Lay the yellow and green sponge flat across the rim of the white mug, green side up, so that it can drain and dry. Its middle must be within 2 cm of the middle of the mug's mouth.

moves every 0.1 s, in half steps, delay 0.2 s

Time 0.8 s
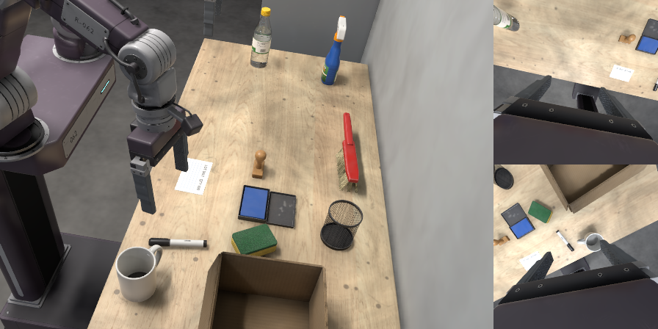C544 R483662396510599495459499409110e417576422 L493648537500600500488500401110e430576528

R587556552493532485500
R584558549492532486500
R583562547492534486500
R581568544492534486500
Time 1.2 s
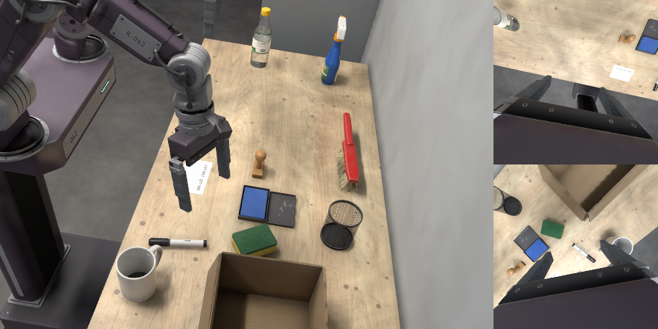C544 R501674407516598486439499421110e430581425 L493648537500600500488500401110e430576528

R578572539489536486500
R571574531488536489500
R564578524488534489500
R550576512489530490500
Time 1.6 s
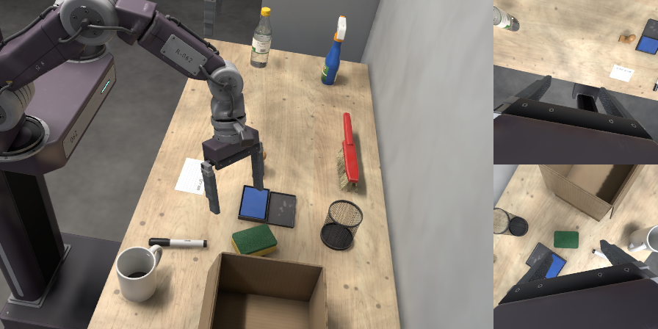C544 R517689415518595474421499439110e446593432 L493648537500600500488500401110e430576528

R533570501490524492500
R516548495494516494500
R504520495 L496498498
hold
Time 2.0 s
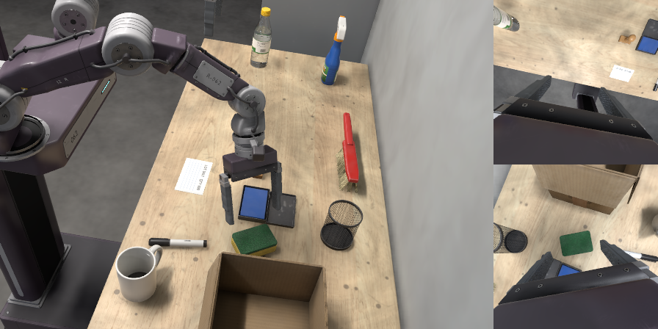C544 R527704418516592464410499457110e458611437 L493648537500600500488500401110e430576528

hold
R499498498499500498500
hold
hold
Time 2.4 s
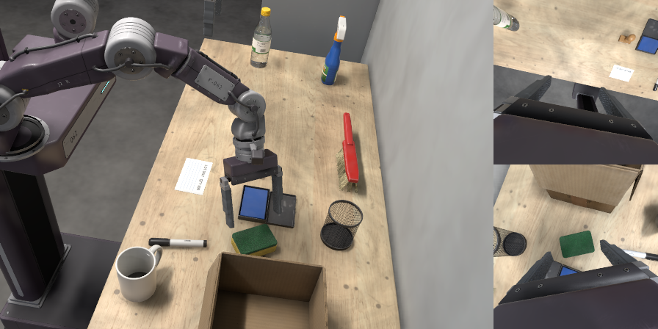C544 R527705417517592463409500458110e459613438 L493648537500600500488500401110e430576528

hold
hold
R496496498
hold
R496498498
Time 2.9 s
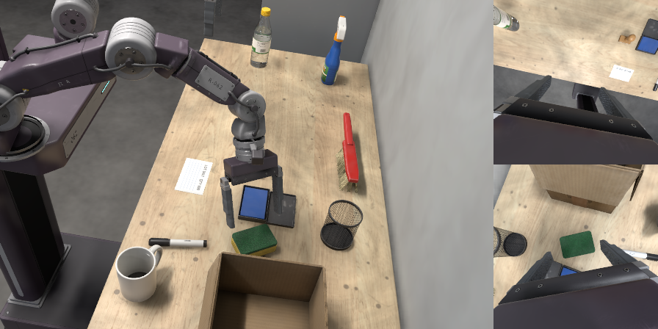C544 R527705417517591463409500458110e459613438 L493648537500600500488500401110e430576528

hold
hold
R497504499
R499530491
R504558483
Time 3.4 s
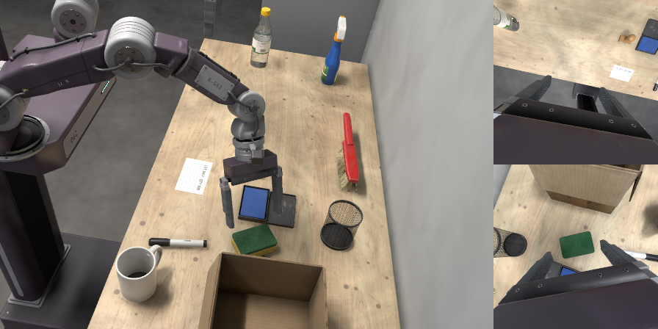C544 R527705417517591463409500458110e459613438 L493648537500600500488500401110e430576528

R506566480
R507560481
R505546485
R501532490
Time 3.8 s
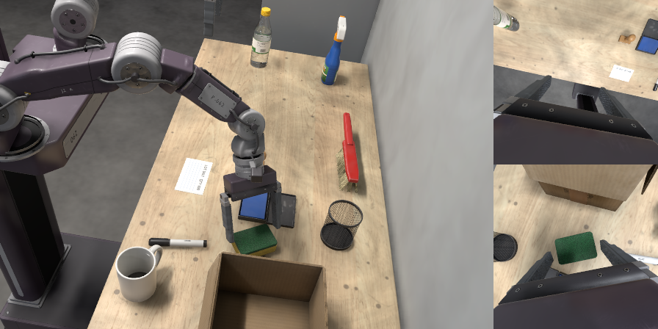C544 R528717414516591463409499458110e462620436 L493648537500600500488500401110e430576528

R500514496
hold
hold
R497498499500500500473
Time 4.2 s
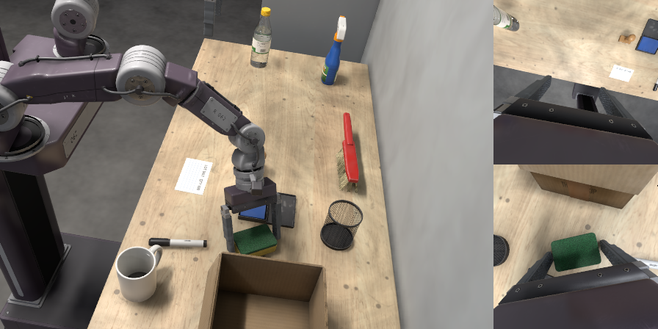C544 R529723412517591463409500458110e464626435 L493648537500600500488500401110e430576528

hold
hold
hold
R497496499
R497476499
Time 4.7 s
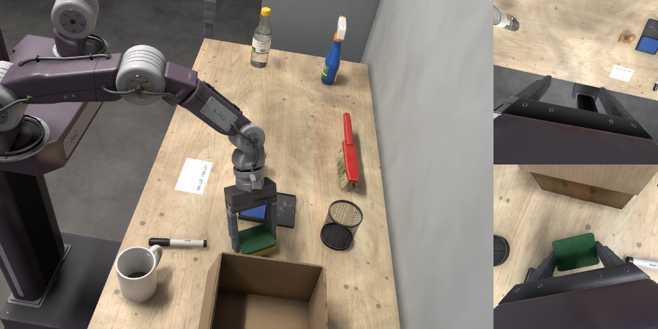C544 R529722412517591463409500458085e464626435 L493648537500600500488500401110e430576528

R493452497500502500500
R483430492500508500500
R473420486500516500500
R463420483500520500500
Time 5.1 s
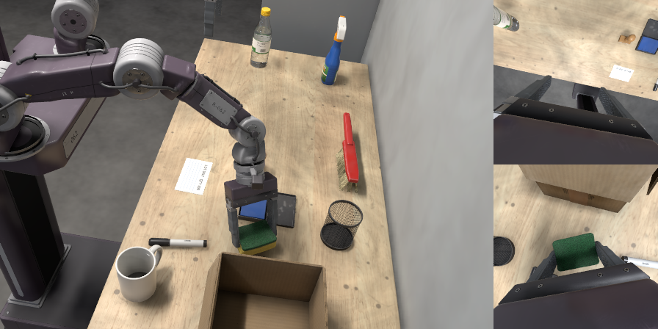C544 R528716412516591463409500459085e463622435 L493648537500600500488500401110e430576528

R461430482500522500500
R474458488
R490484495
R496498498
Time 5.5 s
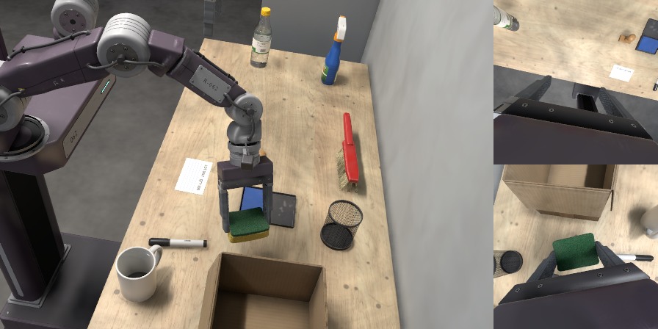C544 R522701408512591461404501472084e458610434 L493648537500600500488500401110e430576528

hold
R497500499500502500500
hold
R497498499
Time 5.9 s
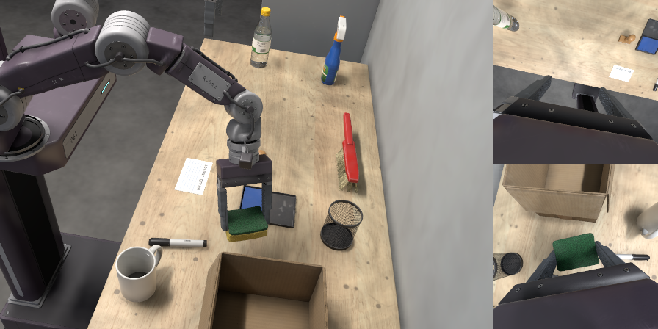C544 R521700408511591461404500473084e457608434 L493648537500600500488500401110e430576528

R486482492500506500500
R462456481500518500500
R440440471500528500500
R422444461500532500500
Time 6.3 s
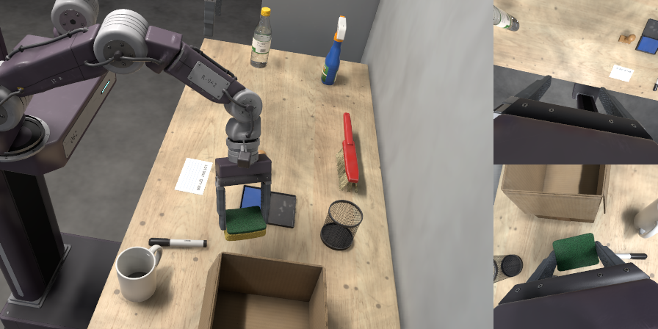C544 R519698407510591460403500476084e456608433 L493648537500600500488500401110e430576528

R411456456500534500500
R407468452501534502500
R405480453499534503500
R403490454499534503500
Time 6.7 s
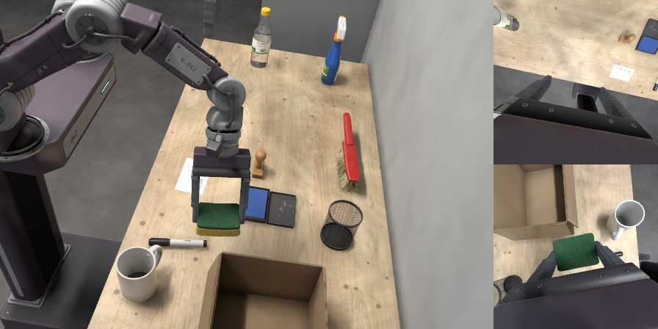C544 R504688399501591459400501499084e448596430 L493648537500600500488500401110e430576528

R402498452499534503500
R402504452500532500500
R406514455500530500500
R414524459499528503500
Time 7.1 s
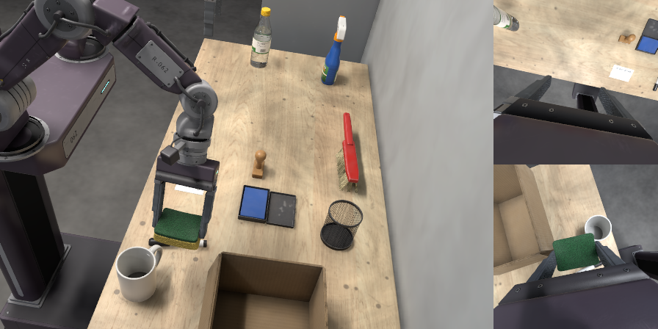C544 R484686389491591461403500523084e439588426 L493648536500600500488500401110e430576528

R429534466499522503500
R450540477498516501500
R471540487500510500500
R485532495
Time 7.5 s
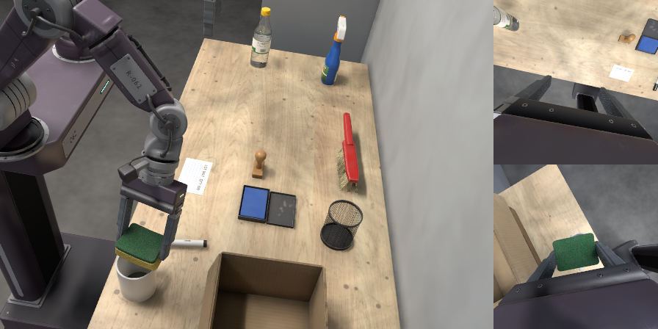C544 R468692381484591463408500540084e435585421 L493648536500600500488500401110e430576528

R492520498
R496508500
hold
hold
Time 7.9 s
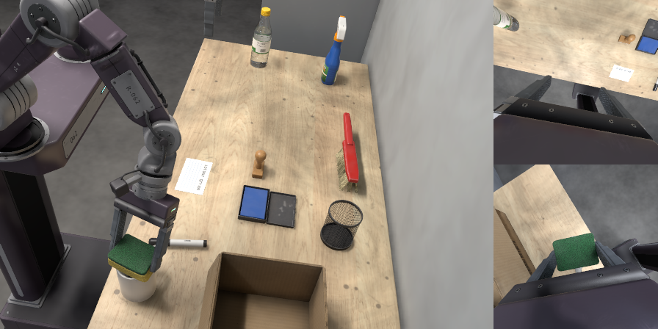C544 R465698380483591463409500542085e437588418 L493648536500600500488500401110e430576528

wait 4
R498500501
hold
hold
R498498501
hold
R498498501500500500526
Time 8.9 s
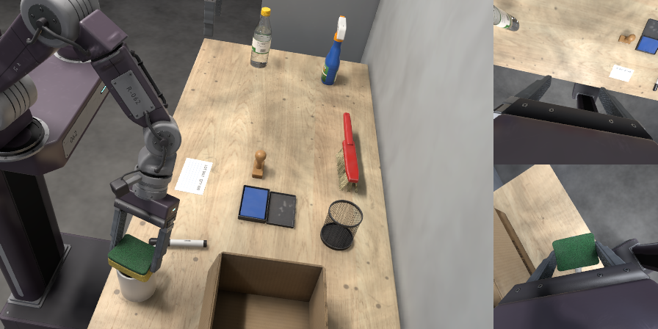C544 R465698380483591463409500542085e437588418 L493648536500600500488500401110e430576528

hold
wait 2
R498496501
R500478504
R503456512
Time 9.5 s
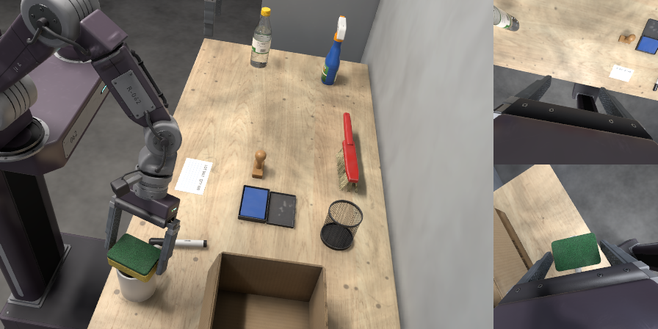C544 R466698380483591463409500542110e437588418 L493648536500600500488500401110e430576528

R504436518
R505424520
R508420521
R507422519
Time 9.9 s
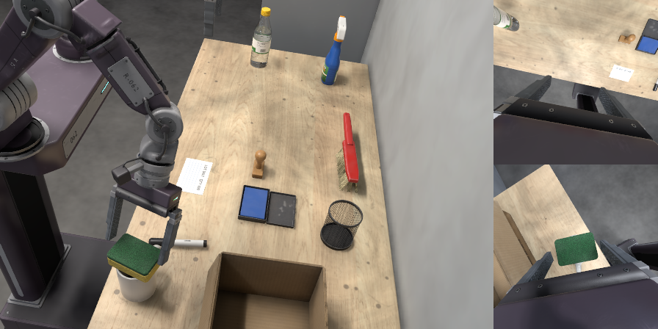C544 R466690382483591463409500542110e433584421 L493648536500600500488500401110e430576528

R506432517
R504444514
R503466508
hold
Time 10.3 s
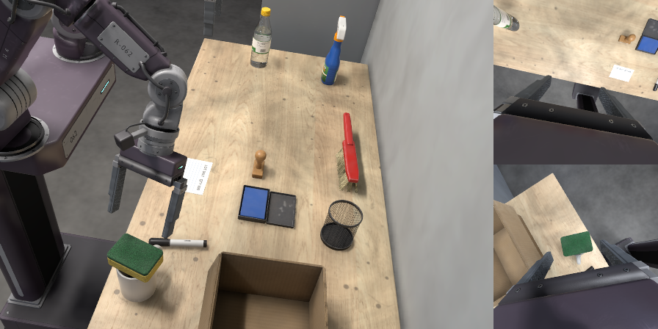C544 R468675387483591463409500542110e426580425 L493648536500600500488500401110e430576528

hold
hold
R497498499
hold
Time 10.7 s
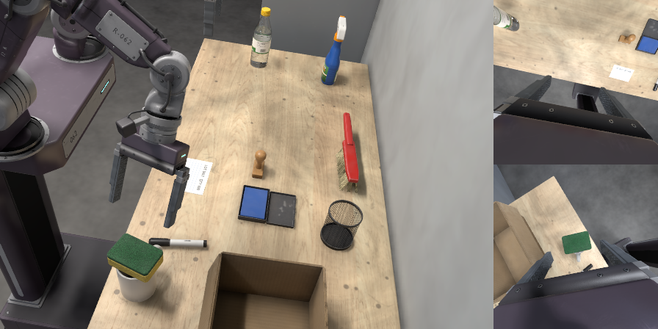C544 R469671388483591463409500542110e425579425 L493648536500600500488500401110e430576528

hold
hold
hold
hold
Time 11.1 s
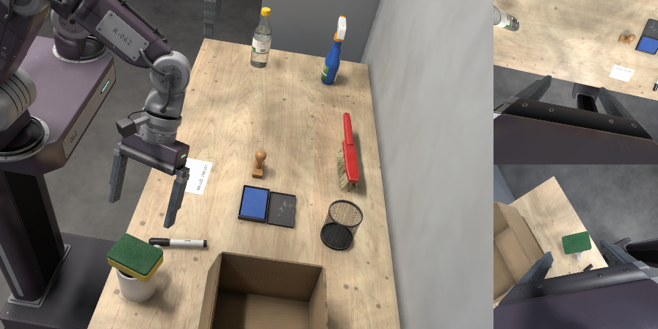C544 R469670388483591463409500542110e425579425 L493648536500600500488500401110e430576528

hold
hold
hold
hold
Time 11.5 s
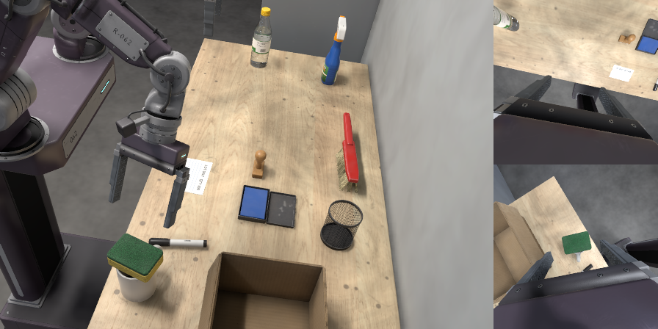C544 R469670388483591463409500542110e425579425 L493648536500600500488500401110e430576528

done
